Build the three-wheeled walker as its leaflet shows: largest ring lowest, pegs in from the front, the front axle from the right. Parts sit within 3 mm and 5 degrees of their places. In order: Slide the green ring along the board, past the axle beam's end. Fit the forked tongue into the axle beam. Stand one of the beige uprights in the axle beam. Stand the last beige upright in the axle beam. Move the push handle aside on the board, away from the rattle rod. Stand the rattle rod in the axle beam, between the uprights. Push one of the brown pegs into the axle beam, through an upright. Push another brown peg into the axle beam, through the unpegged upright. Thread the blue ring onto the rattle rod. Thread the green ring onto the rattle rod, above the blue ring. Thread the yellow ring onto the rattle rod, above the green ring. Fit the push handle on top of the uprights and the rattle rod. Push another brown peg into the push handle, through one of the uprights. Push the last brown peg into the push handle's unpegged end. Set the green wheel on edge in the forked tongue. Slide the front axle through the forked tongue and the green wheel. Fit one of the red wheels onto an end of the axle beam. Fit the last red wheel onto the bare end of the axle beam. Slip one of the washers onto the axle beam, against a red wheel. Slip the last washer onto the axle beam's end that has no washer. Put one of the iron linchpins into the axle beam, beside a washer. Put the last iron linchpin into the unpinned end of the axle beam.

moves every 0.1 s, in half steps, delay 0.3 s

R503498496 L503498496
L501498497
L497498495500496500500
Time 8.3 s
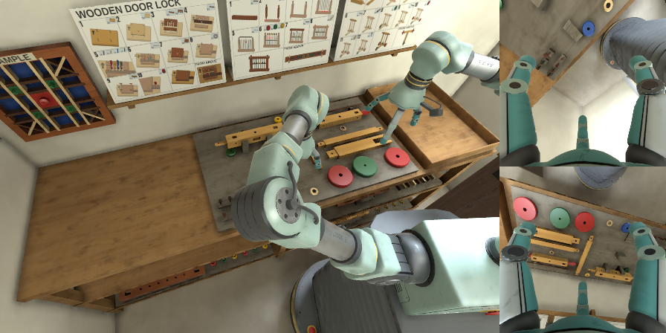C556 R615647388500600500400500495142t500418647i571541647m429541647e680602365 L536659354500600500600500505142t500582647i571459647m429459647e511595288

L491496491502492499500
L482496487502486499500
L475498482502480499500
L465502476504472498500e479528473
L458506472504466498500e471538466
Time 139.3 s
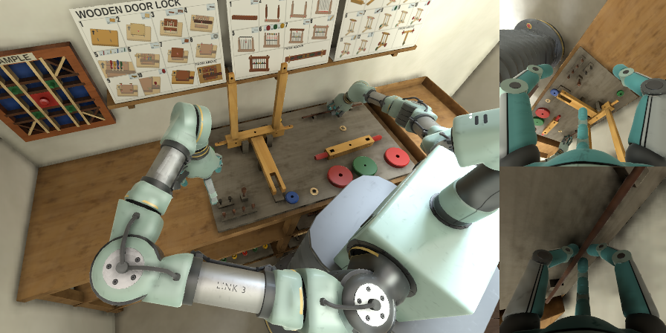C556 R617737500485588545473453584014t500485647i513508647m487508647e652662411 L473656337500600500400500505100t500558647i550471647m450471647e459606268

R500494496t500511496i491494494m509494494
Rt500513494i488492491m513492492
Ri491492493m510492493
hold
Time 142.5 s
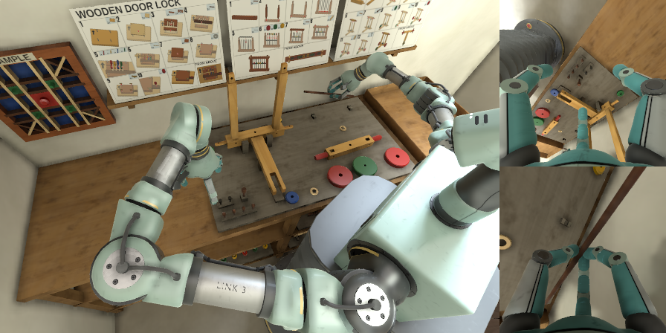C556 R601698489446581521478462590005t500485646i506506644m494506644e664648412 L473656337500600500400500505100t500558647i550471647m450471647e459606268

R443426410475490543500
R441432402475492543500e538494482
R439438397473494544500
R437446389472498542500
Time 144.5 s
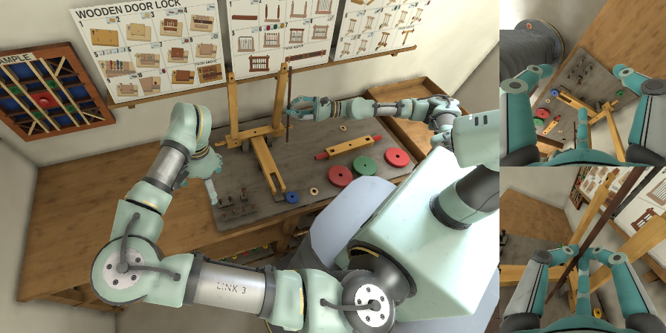C556 R540670428401509513513504599005t500485646i506506644m494506644e667652410 L473656337500600500400500505100t500558647i550471647m450471647e459606268

R395508562508528507500
R404506562507526505500
R427504550505520504500
R451502535504516503500
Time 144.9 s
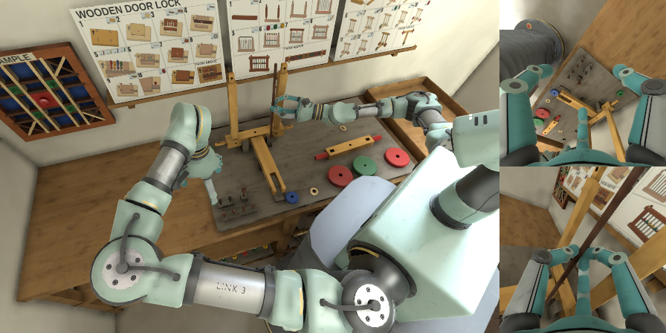C556 R524672436404503527527502596005t500485646i506506644m494506644e650655415 L473656337500600500400500505100t500558647i550471647m450471647e459606268

R475500518
R490498507
hold
hold
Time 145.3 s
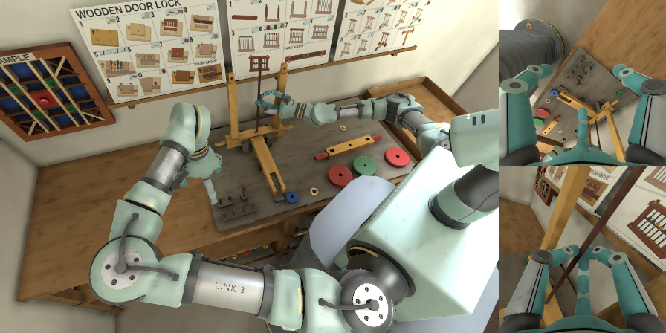C556 R514673444407501537537500593005t500485646i506506644m494506644e638658416 L473656337500600500400500505100t500558647i550471647m450471647e459606268

hold
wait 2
R502498499501500502500
hold
hold
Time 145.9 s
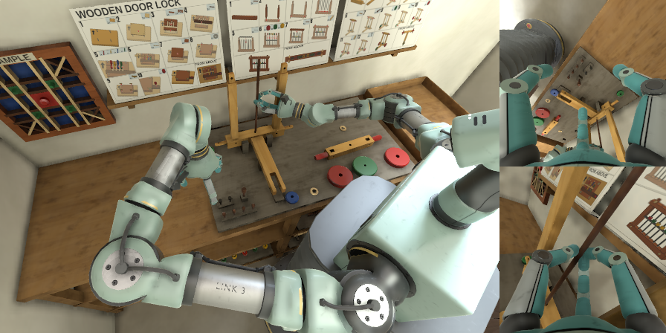C556 R513673444407501537537500593005t500485646i506506644m494506644e637658416 L473656337500600500400500505100t500558647i550471647m450471647e459606268

hold
hold
R501498497
R499502498502500499500
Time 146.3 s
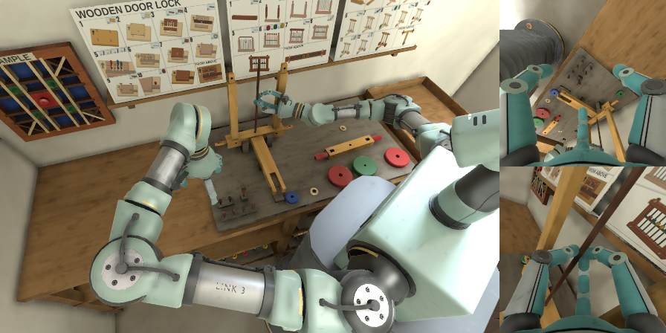C556 R514673444407500537537500593005t500485646i506506644m494506644e637659416 L473656337500600500400500505100t500558647i550471647m450471647e459606268

R499506498
R501510497
R501512497
R501512497
R501512497
R502512499
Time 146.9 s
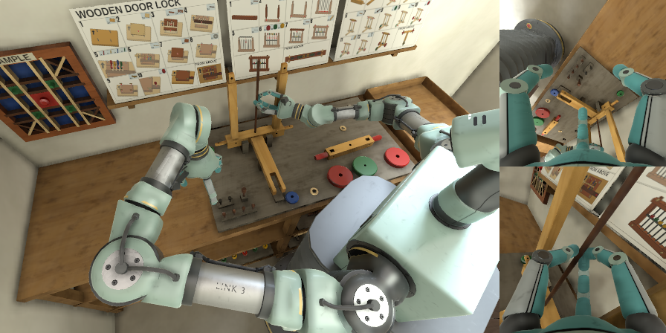C556 R513675444407500537537499593005t500485646i506506644m494506644e637660415 L473656337500600500400500505100t500558647i550471647m450471647e459606268

R504512498
R503512496
R503512496
R501510497
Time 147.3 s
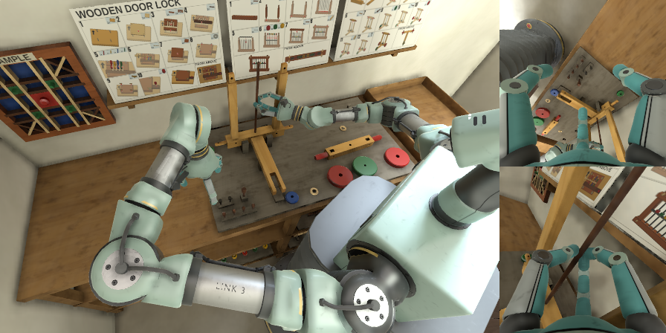C556 R513677444407500537537499593005t500485646i506506644m494506644e637662414 L473656337500600500400500505100t500558647i550471647m450471647e459606268

R502510499
R501512497
R501512497
R501512497
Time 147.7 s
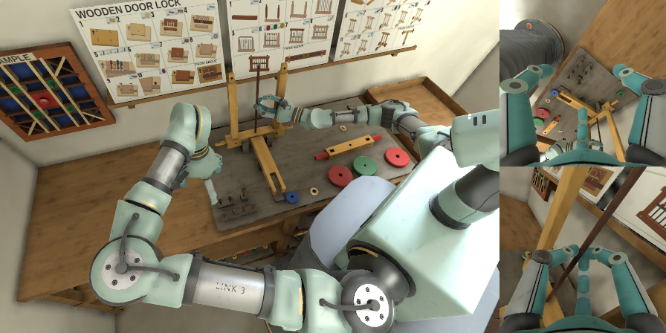C556 R513680444407500537537499593005t500485646i506506644m494506644e637664413 L473656337500600500400500505100t500558647i550471647m450471647e459606268

R501510497
R502510499
R502512499
R502512499
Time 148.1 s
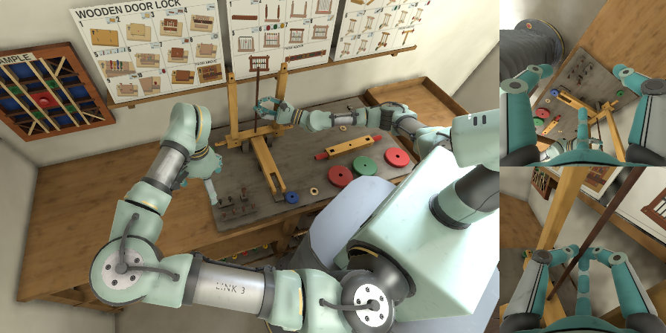C556 R513682444407500537537499593005t500485646i506506644m494506644e636666412 L473656337500600500400500505100t500558647i550471647m450471647e459606268

R503512496
R503510496
R503512496
R501510497
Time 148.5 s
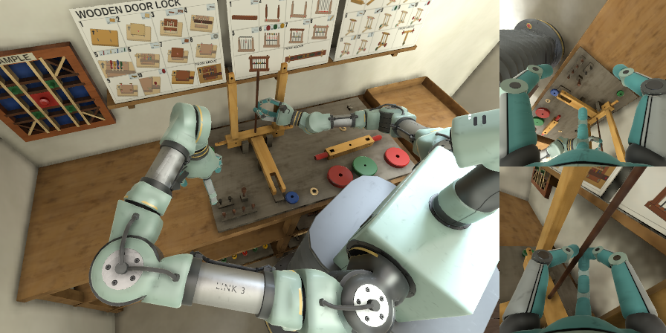C556 R513685445407500537537499593005t500485646i506506644m494506644e636668411 L473656337500600500400500505100t500558647i550471647m450471647e459606268

R501508497
hold
R502496499
hold
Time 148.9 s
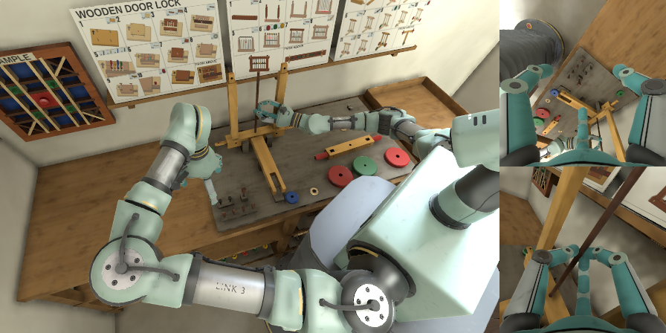C556 R513686444407500537537499593005t500485646i506506644m494506644e636670410 L473656337500600500400500505100t500558647i550471647m450471647e459606268

hold
hold
R503496496
hold
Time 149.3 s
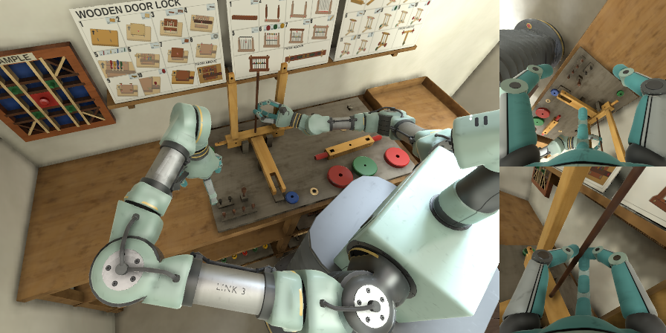C556 R513686444407500537537499593005t500485646i506506644m494506644e636669410 L473656337500600500400500505100t500558647i550471647m450471647e459606268

Rt500507497i496496497m504496497
Rt500501500i499500500m501500500
Rt500499500i501501500m499501500
Rt500497500i502501500m498501500
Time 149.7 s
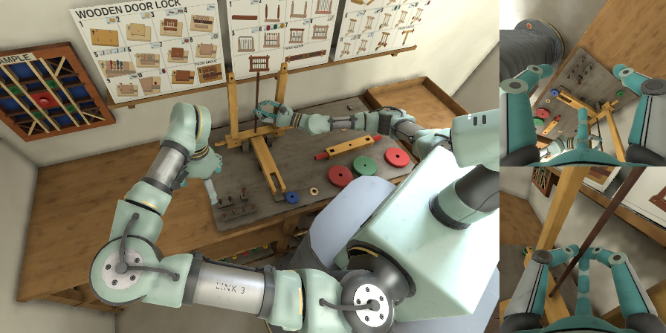C556 R513686444407500537537499593005t500485646i506506644m494506644e636669410 L473656337500600500400500505100t500558647i550471647m450471647e459606268

Rt500497499i503501499m497501499
Rt500497500i504501500m497501500
Rt500498500i505502501m495502501
Ri506502502m494502502
Ri505501502m494501502
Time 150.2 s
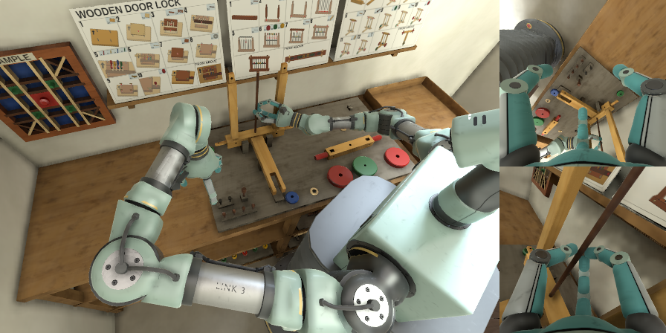C556 R513686444407500537537499593012t500481647i509508644m491508644e636669410 L473656337500600500400500505100t500558647i550471647m450471647e459606268

Ri504501501
hold
Ri502500500m498501500
R507496496
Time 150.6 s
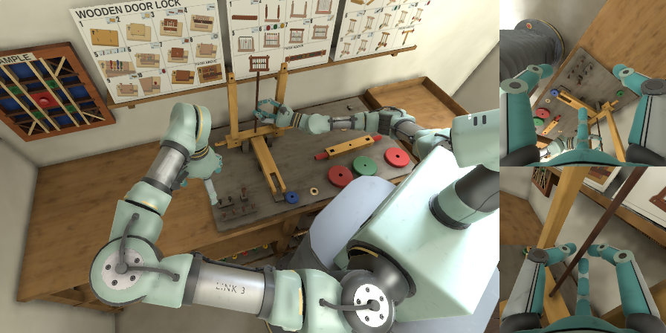C556 R513686444407500537537499593021t500480647i515509646m485509646e636669410 L473656337500600500400500505100t500558647i550471647m450471647e459606268

R519496490
R538498482
R555498471498500501500m500500501
R561500461494504501500t500502499i498499499m501499499
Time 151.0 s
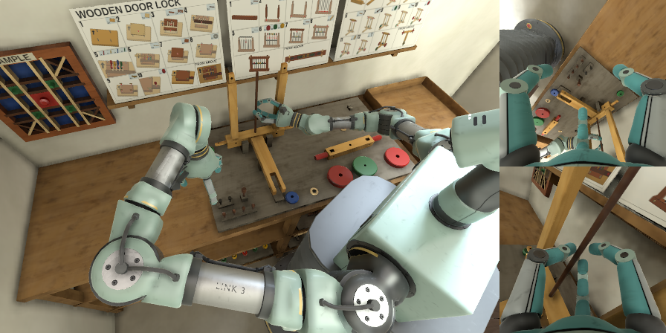C556 R514686444407500537537499593024t500480647i517510646m483510646e637669410 L473656337500600500400500505100t500558647i550471647m450471647e459606268

R554502449486508503500t500505498i494497498m505497498
R541506440476512506500t500502500i499499500m502499500
R525512432468516508500t500503499i496498499m504497499
R515516429461520507500t500498501i503502501m498501501
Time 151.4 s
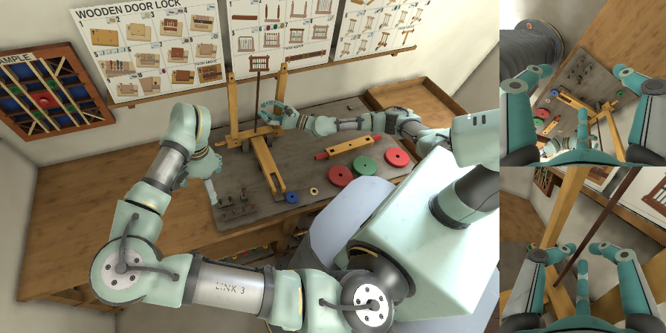C556 R522686440408501538538501592022t500481646i516509646m483510646e645668410 L473656337500600500400500505100t500558647i550471647m450471647e459606268

R507518428458522506500
R502516431457524505500
R499514435457524505500
R498512440457524505500
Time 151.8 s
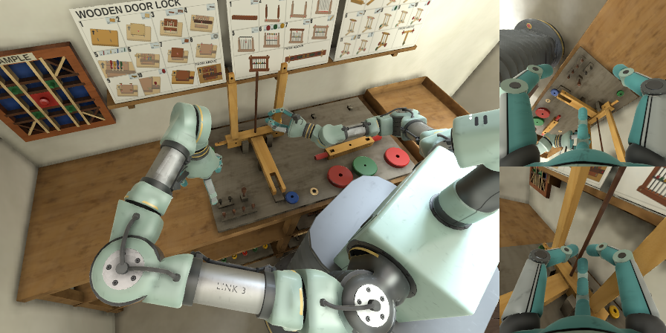C556 R526689430411505546546519587018t500483646i514508646m485508646e647670408 L473656337500600500400500505100t500558647i550471647m450471647e459606268

R497512443457524505500
R494510446456524503500
R494510449456524503500
R491508453456524503500
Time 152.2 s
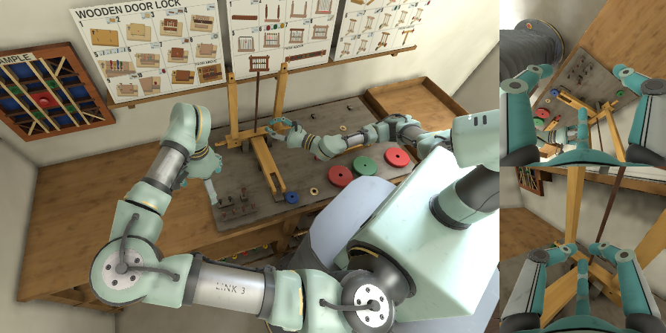C556 R526692420418515555556539573021t500481646i516510646m484509646e641676406 L473656337500600500400500505100t500558647i550471647m450471647e459606268

R490508455457524500500
R488508456457524500500
R489506458457524500500
R487506459457524500500
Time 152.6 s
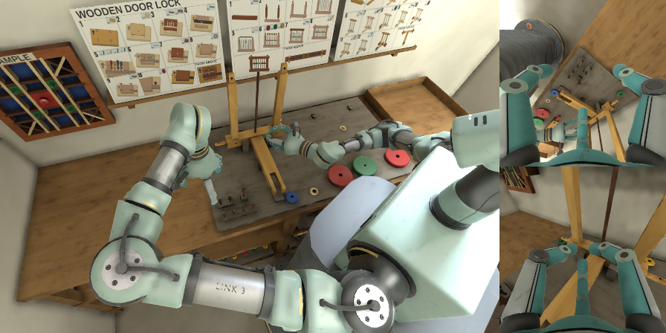C556 R525694413425527560563556554022t500481646i516510646m484509646e633681403 L473656337500600500400500505100t500558647i550471647m450471647e459606268

R486508460457524500500e430510487
R486508460458524497500
R484508461458526497500
R484508461458526497500
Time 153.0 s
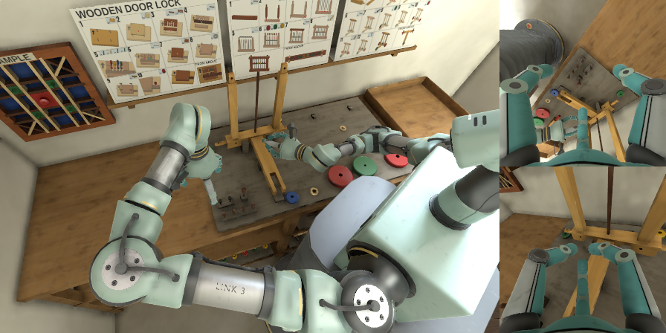C556 R523696406433542561569566530022t500481646i516510646m484509646e624684400 L473656337500600500400500505100t500558647i550471647m450471647e459606268

R484510461458526497500
R486508460458526497500
R486510460458526497500
R485512458458526497500
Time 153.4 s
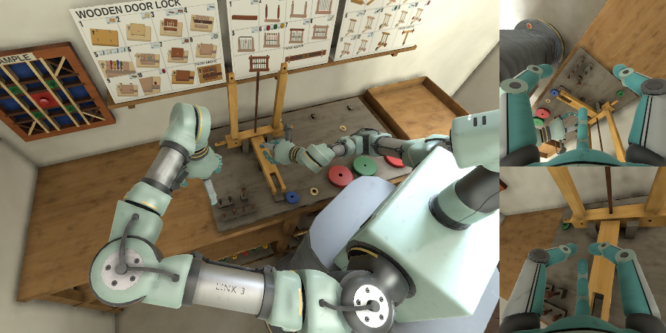C556 R520698400442557558572569504022t500481646i516510646m484509646e612685398 L473656337500600500400500505100t500558647i550471647m450471647e459606268

R485512458460528496500
R484512457460528496500
R485514454459528495500
R486516453459528495500
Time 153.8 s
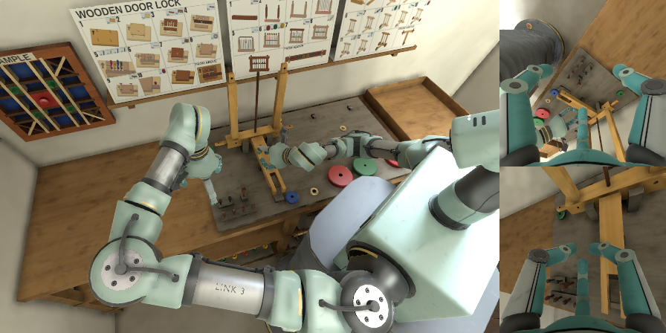C556 R518701394451571551572566478022t500481646i516510646m484509646e603685394 L473656337500600500400500505100t500558647i550471647m450471647e459606268

R486518453460528496500
R486518451460528496500
R486520448460528496500
R487522446461530495500
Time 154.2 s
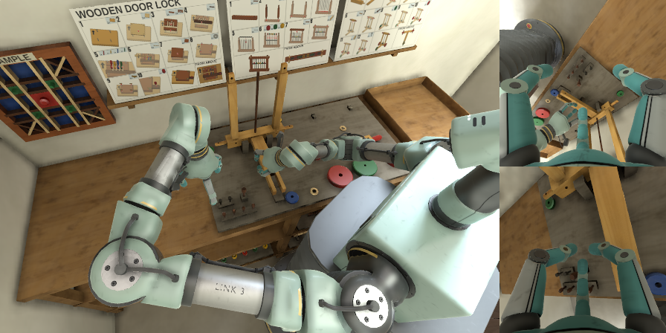C556 R515704386460582541568556453022t500481646i516510646m484509646e595685390 L473656336500600500400500505100t500558647i550471647m450471647e459606268

R489524445461530495500
R490524442461530495500
R491526439461530495500e476522450
R491528437462530497500e478524446
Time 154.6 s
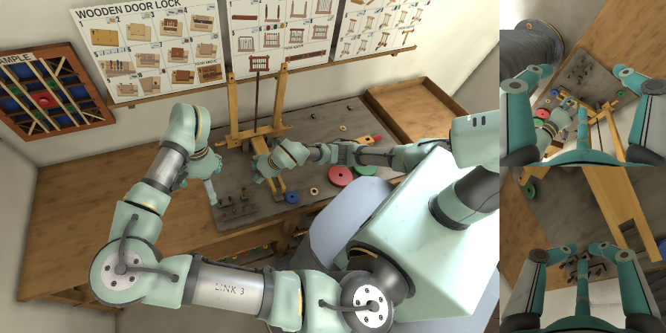C556 R513708378468591527560542432022t500481646i516510646m484509646e589687384 L473656336500600500400500505100t500558647i550471647m450471647e459606268

R491530435462532497500
R493530436464532496500
R493526440467528497500
R496522450473524496500
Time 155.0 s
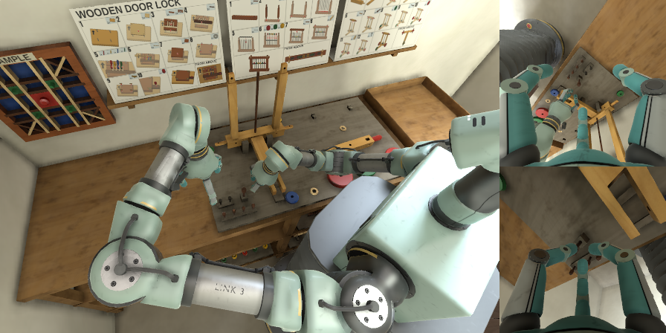C556 R511713368473596512548524416022t500481646i516510646m484509646e586691376 L473656336500600500400500505100t500558647i550471647m450471647e459606268

R498516462481516499500
R499510476488512499500
hold
hold
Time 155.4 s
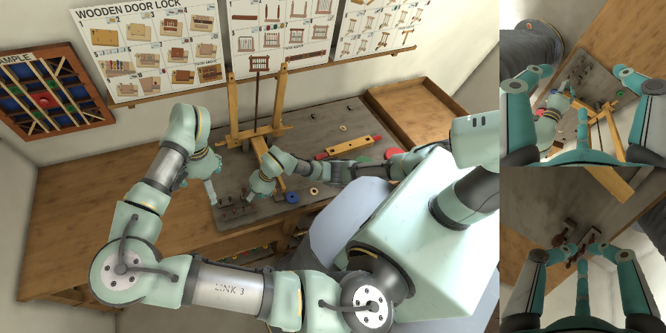C556 R509717358476597499534507406022t500481646i516510646m484509646e584695367 L473656336500600500400500505100t500558647i550471647m450471647e459606268

R504498498498500501500
hold
hold
R503514501
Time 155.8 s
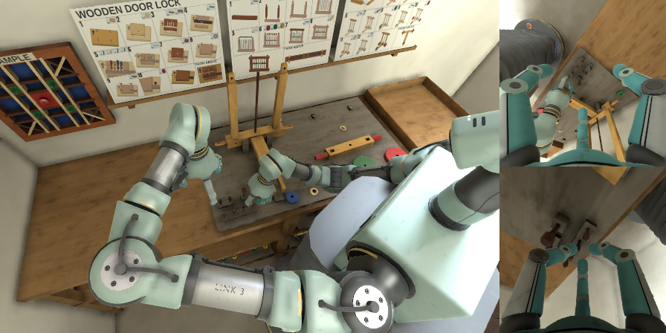C556 R509719356476597496531504405022t500481646i516510646m484509646e584696365 L473656336500600500400500505100t500558647i550471647m450471647e459606268

R504530503
R505546502
R505550502
R504546500
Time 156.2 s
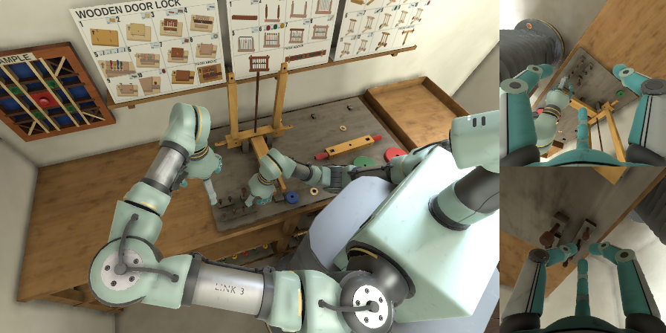C556 R509720356476597496531503405022t500481646i516510646m484509646e585697363 L473656337500600500400500505100t500558647i550471647m450471647e459606268

R503534501
R503520501
hold
hold
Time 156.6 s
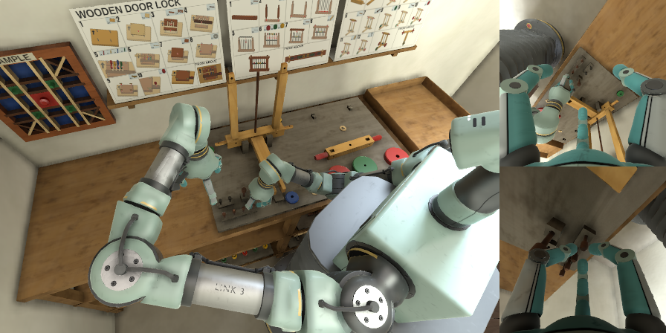C556 R509728356476597495531503405022t500481646i516510646m484509646e587701357 L473656336500600500400500505100t500558647i550471647m450471647e459606268

Rt500504500i497498500m503499500
Rt500505500m503498500
Rt500505500i497498500m504498500
Rt500505500i496498500m504498500
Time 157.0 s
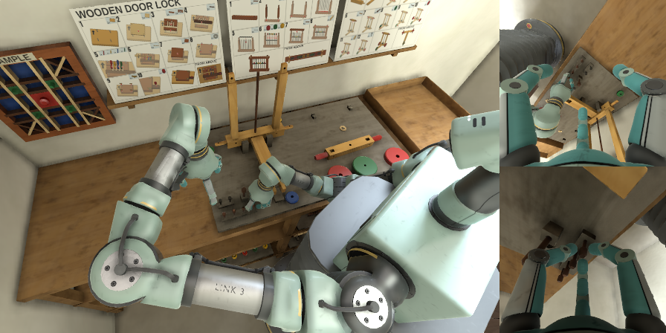C556 R509730356476597496531503405021t500482646i516510646m484509646e588702356 L473656336500600500400500505100t500558647i550471647m450471647e459606268

Rt500505500m504498500
Rt500501500i499500500m500499500
Rt500504497i494496496m506496496
Rt500509495i488493493m512493493
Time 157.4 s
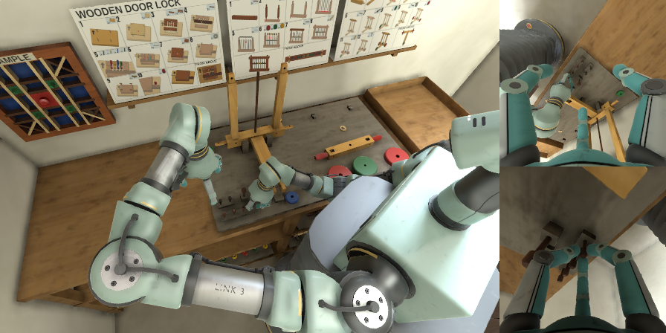C556 R509730356476597496531503405012t500488647i513508647m487507647e588702356 L473656336500600500400500505100t500558647i550471647m450471647e459606268

Rt500512493i485491490m516491490
hold
Ri486492491
Ri486492492
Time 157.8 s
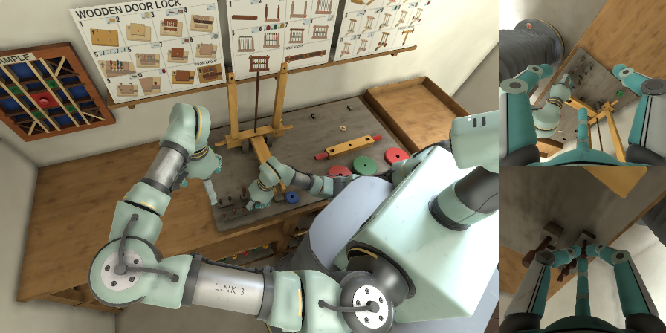C556 R509730356476597496531503405009t500489646i512507646m489506646e588702356 L473656336500600500400500505100t500558647i550471647m450471647e459606268

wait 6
R503486501
R504472500
R503458501
R504450503
R501450511506496499500e482470548
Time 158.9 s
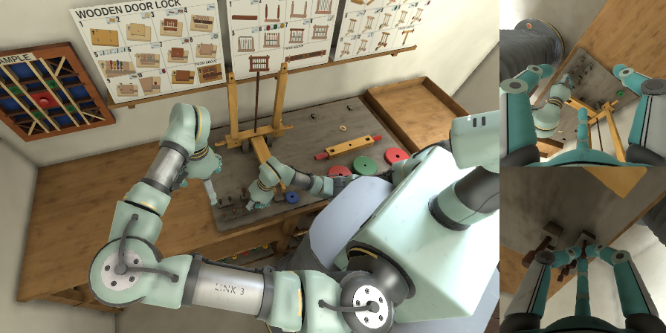C556 R509729356476597496531503405008t500489646i512507645m489506646e587701357 L473656336500600500400500505100t500558647i550471647m450471647e459606268

R500452522512490498500
R500458538521484498500
R500466552529478496500
R500472559536474495500
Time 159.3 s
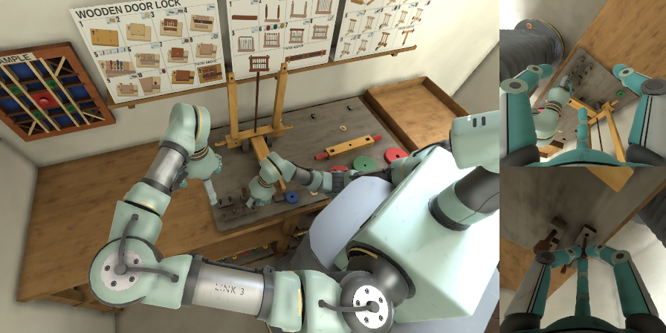C556 R509722357476597497532505405008t500489646i512507645m489506646e585697364 L473656336500600500400500505100t500558647i550471647m450471647e459606268

R498476560539474493500
R497480558541474492500
R498484556541474492500
R497488554541476492500
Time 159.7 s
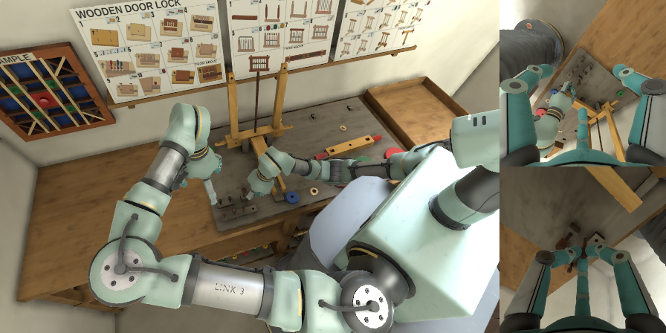C556 R509717365478597510543519412008t500489646i512507645m489506646e583691374 L473656337500600500400500505100t500558647i550471647m450471647e459606268

R498492551541476492500
R497494549542478489500
R497496549542478489500e491474525
R494498548542478489500e491476521
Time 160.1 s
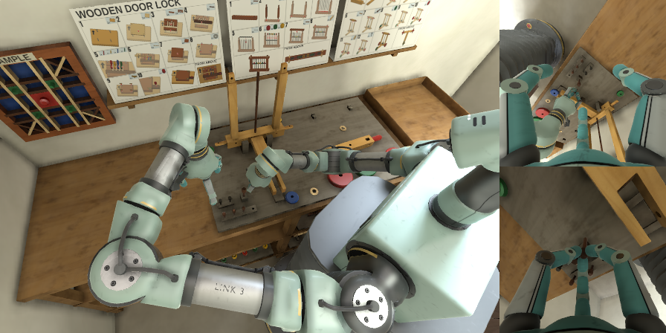C556 R508715375480594529556535425008t500489646i512507645m489506646e581685380 L473656336500600500400500505100t500558647i550471647m450471647e459606268

R493502547542478489500
R495504546542478489500
R494506544544478488500
R494508544544480488500
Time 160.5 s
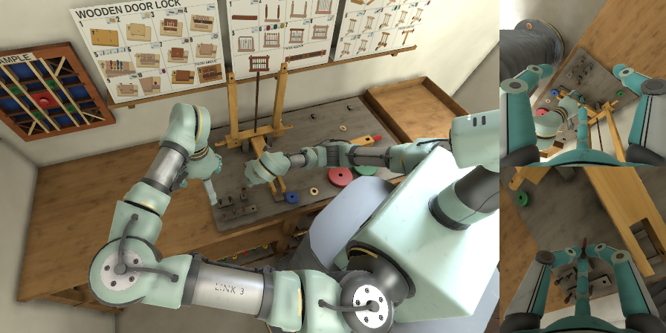C556 R507714383480586547567547442008t500489646i512507645m489506646e580681384 L473656336500600500400500505100t500558647i550471647m450471647e459606268

R491510543544480488500
R489510544543480487500
R488512542543480487500m515493491
R488514542543480487500e498502496
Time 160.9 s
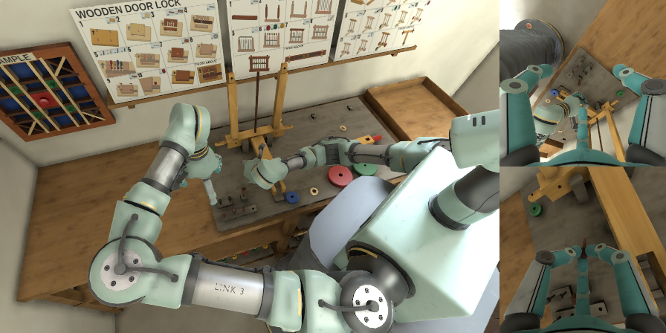C556 R505716391479574564576554463008t500489646i512507645m489506646e580680385 L473656336500600500400500505100t500558647i550471647m450471647e459606268

R488516542543480487500
R488516542542480485500
R487518543542480485500
R486520541542480485500
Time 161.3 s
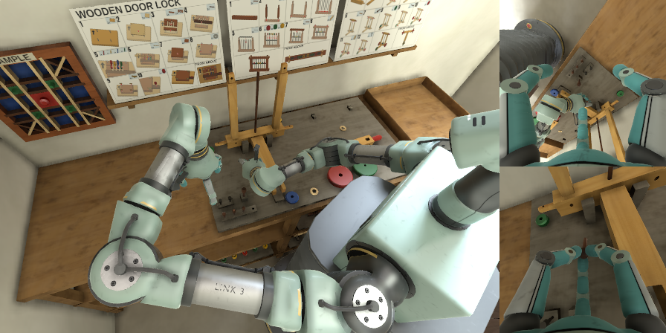C556 R503718398477559578583554484008t500490646i512507646m489507645e580681384 L473656336500600500400500505100t500558647i550471647m450471647e459606268

R486520541542480485500
R483522541541480483500
R483522541539480484500
R484520538537480485500
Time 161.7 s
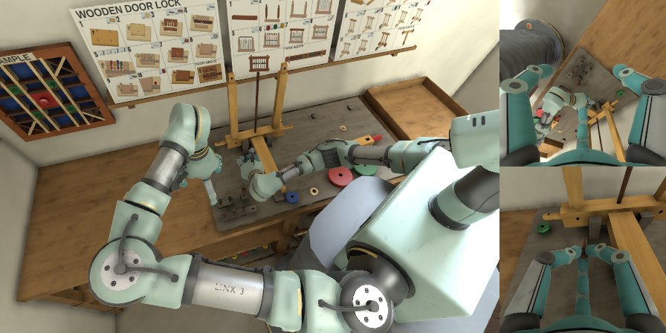C556 R500721406472542587588548505008t500490646i512507646m489507645e580682382 L473656336500600500400500505100t500558647i550471647m450471647e459606268

R486518534534482487500
R492514527526486489500
R496508518517492493500e489498492
R498502510
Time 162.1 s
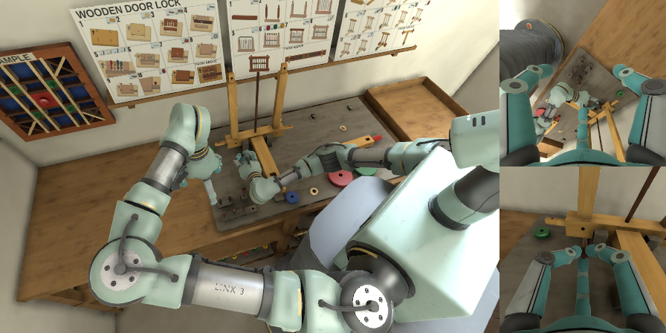C556 R496724413466525591590536524008t500490646i512507646m489507645e580684380 L473656336500600500400500505100t500558647i550471647m450471647e459606268

R500498504504498498500
hold
hold
hold
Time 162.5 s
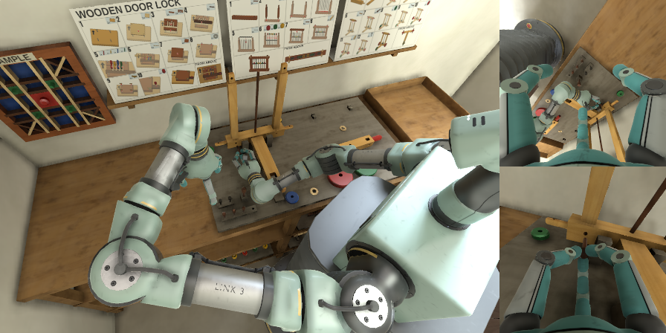C556 R495726416462517591590530532008t500490646i512507646m489507645e579684379 L473656336500600500400500505100t500558647i550471647m450471647e459606268

R502496499498500501500m514491491
R501494502496500500500
R499494503492500497500
R500494504489500497500
R499494507
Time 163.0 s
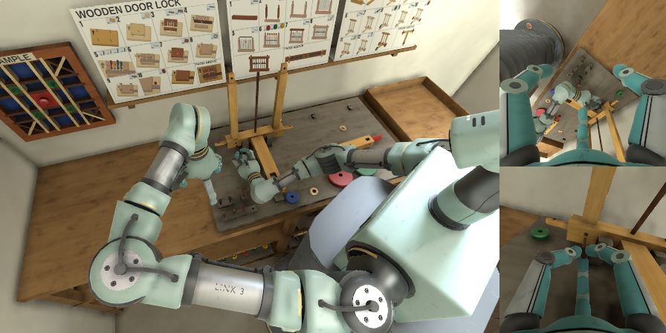C556 R495726416462518591590529532008t500490646i512507646m489506645e579684379 L473656336500600500400500505100t500558647i550471647m450471647e459606268

R498496510495500498500
R498496513497500499500
R499496514
R499496514
